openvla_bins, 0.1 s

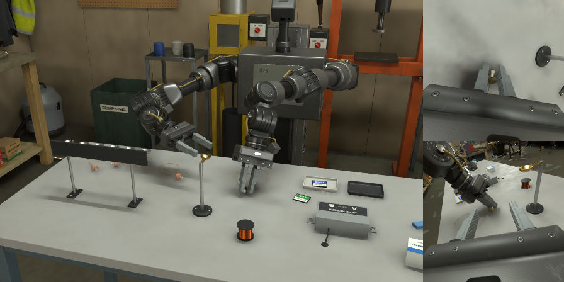R -31 23 1294, 77 42 -48, -62 33 -71, 61. L 102 140 1261, -22 98 -1, -92 -21 -34, 18. Camera 656, -2 -92 -40

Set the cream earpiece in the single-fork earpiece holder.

128 128 128 128 128 128 141 128 128 128 128 128 128 0
